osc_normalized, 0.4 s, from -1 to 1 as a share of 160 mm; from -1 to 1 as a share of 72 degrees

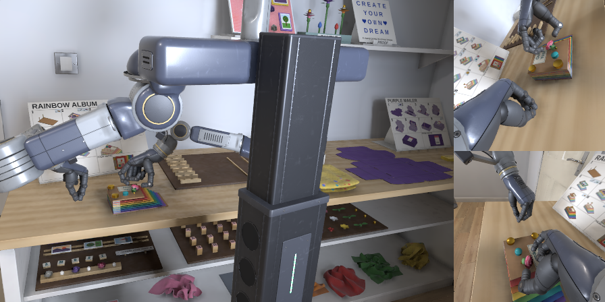R 418 142 62, -32 32 -89, 71 71 0, 25, tips 17 19 106, 16 74 108, 6 44 74, -10 40 66, -21 39 59. L 467 309 43, 0 0 -100, -52 85 0, 0, tips 15 -43 124, 24 -51 125, 7 -51 125, -10 -42 60, -22 -40 54. Base. Camera -657 515 556, 79 -53 -30, -54 -84 6

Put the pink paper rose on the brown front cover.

[0.000, 0.001, -0.073, 0.000, 0.000, 0.000, 0.49, 0.000, 0.000, 0.000, 0.000, 0.000, 0.000, 0.000, 0.000, 0.000, 0.000, 0.000, 0.000, 0.000, 0.000, 0.000, 0.000, 0.000, 0.000, 0.000, 0.000, 0.000, 1.00, 0.000, 0.000, 0.000, 0.000, 0.000, 0.000, 0.000, 0.000, 0.000, 0.000, 0.000, 0.000, 0.000, 0.000, 0.000, 0.000, 0.000, 0.000]
